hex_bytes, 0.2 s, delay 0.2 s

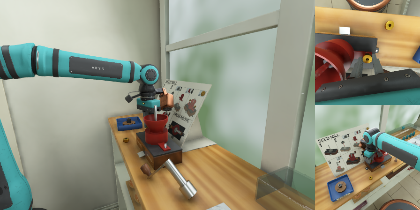R -45 248 687, 0 100 0, -65 0 76, 27. Camera 334, -1 22 98, 100 3 0

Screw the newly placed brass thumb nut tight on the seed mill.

8008008007FE7F944BAA1
